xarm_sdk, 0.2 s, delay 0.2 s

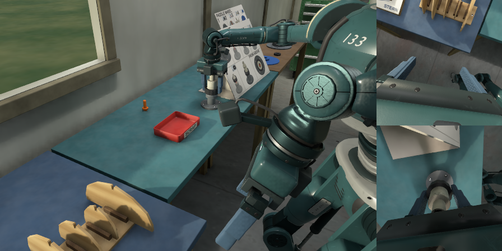R 415 -429 76, -3 -7 -100, -93 37 0, 58. L 334 353 221, 41 2 -91, -24 -96 -13, 110. Base. Camera 363 655 538, 12 -85 -51, -99 -14 -1
right.set_servo_cartesian([415.0, -428.6, 76.1, 179.7, -4.4, -111.5])
right.set_gripper_position(448)
left.set_servo_cartesian([333.7, 353.0, 221.1, -172.2, -22.9, -17.2])
left.set_gripper_position(850)
base.move(0.0, 0.0, 0.0)

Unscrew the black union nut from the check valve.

right.set_servo_cartesian([414.4, -428.1, 77.2, 179.5, -3.9, -60.7])
right.set_gripper_position(370)
left.set_servo_cartesian([333.5, 353.1, 221.0, -172.2, -22.9, -17.2])
base.move(-0.1, -0.1, 0.0)
